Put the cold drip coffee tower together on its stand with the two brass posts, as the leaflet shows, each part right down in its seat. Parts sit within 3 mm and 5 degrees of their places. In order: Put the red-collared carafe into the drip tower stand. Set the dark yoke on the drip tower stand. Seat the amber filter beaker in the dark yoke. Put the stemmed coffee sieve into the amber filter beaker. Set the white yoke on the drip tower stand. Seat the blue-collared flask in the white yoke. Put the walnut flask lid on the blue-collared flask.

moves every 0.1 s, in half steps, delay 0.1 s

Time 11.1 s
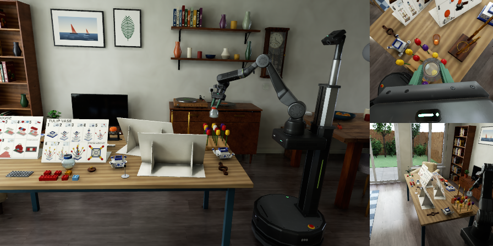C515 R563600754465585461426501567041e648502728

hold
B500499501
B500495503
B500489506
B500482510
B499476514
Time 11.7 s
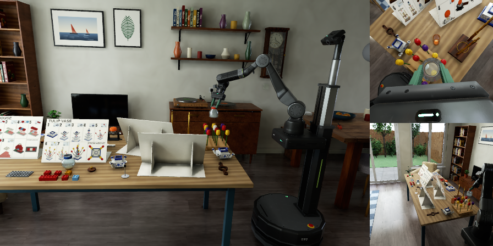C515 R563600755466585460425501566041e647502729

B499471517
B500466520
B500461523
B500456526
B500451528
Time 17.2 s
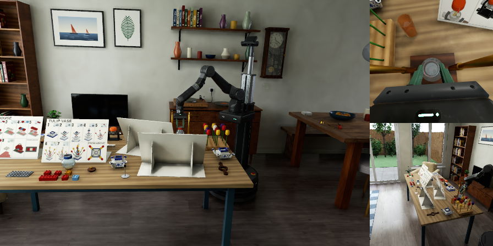C515 R495649764505585448400501492041e552530816

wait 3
R502498501
R502502501
R503506499500502500500
R501508498
R503508499
R502508501
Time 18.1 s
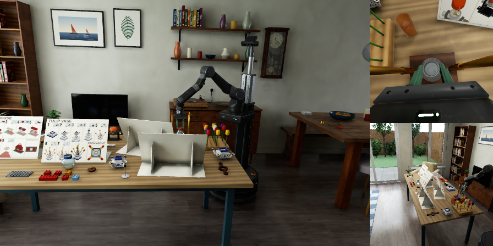C515 R495651764505585448400501493041e552531815

R502506501
R502506501
R502506501
hold
hold
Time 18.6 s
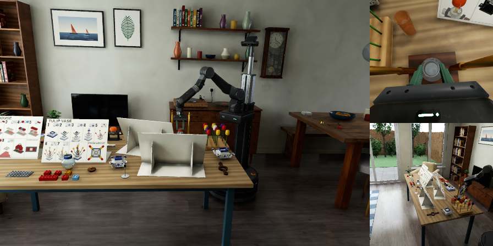C515 R495653764505585448400501493041e551533815

R502500501500500500518
hold
hold
hold
hold
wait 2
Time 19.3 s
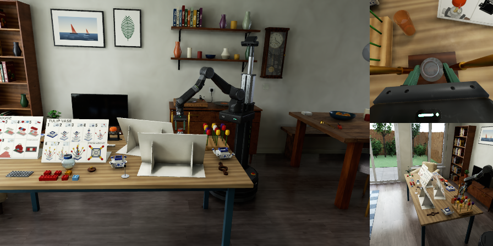C515 R495654764505585447400501493059e551533815

hold
hold
hold
R503500499
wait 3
R503476499
R503450499
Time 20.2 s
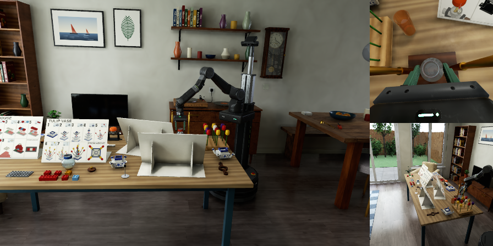C515 R495654764505585448400501493059e551533815

R504420502
R502402501
R500390500
R503388499
R503388499
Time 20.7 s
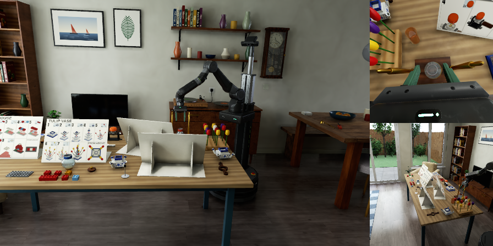C515 R495630764505585447400501493059e558520818

R504388500
R510390498502498501500
R524394492502496501522
R552418479504490500500
R580444468508486502500
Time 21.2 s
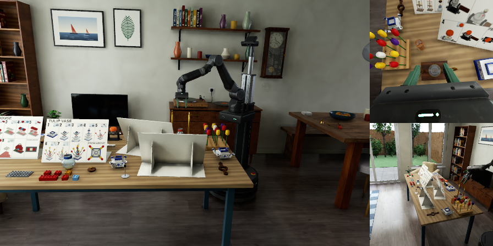C515 R498601763505586448400500491059e570506824

R597474460510482503500
R604492459510480503500
R604506459511480501500
R604510459510480503500
R604512459510478503500
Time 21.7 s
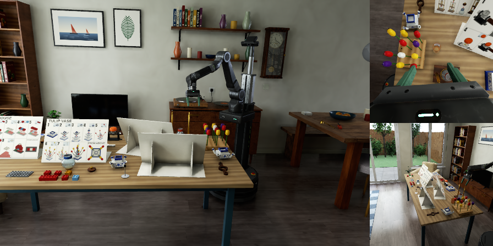C515 R524598752511590458403500474081e585498820

R604514459510478503500
R604518459510478503500
R601522460509478504500
R601526462509478504500
R601530462507476503500
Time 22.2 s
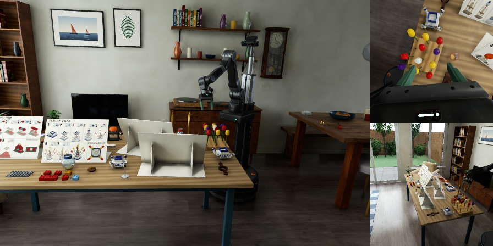C515 R552603741515594469411500455081e597496814

R598532463509476504500
R596536462508478506500
R596536462508478506500
R595538464506478505500
R593538463506478505500
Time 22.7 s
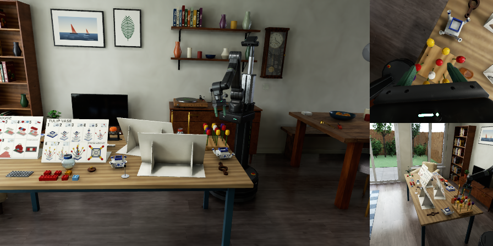C515 R578612730516597480422500437081e608498804

R593538463508476506500
R593538463507476508500
R593540463505478507500
R593538463505480507500
R593538463505480507500
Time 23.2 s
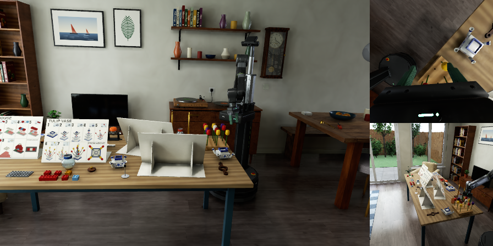C515 R603623720512599490437500422081e621504792

R593538463505478507500
R591538464505478509500
R591538464505480509500
R592538462503480508500
R587536462503482508500
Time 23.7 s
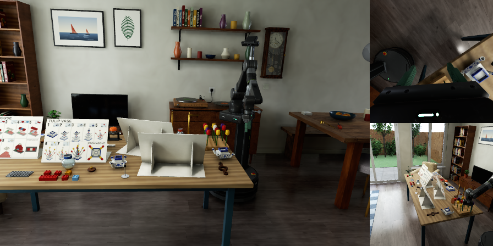C515 R628634709505600497454500411081e636514781

R580532468503484508500
R561524474502488505500
R541516484501492503500
R519506493499496502500
hold
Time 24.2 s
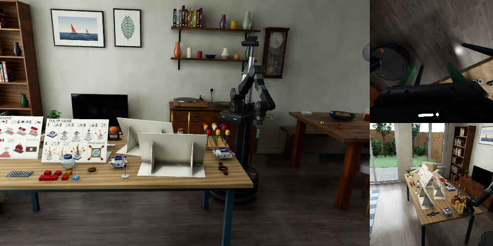C515 R645641702500600500464500407081e648524774

R501498503
hold
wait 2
R497498505
R496498505
hold
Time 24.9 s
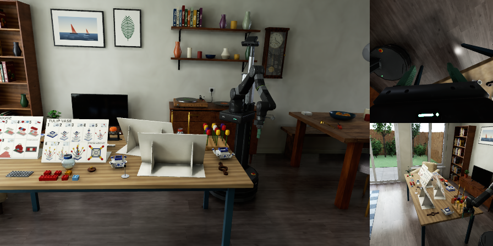C515 R645642702500600500465500406081e649524774

hold
hold
B500502497
B501508490
B503518478
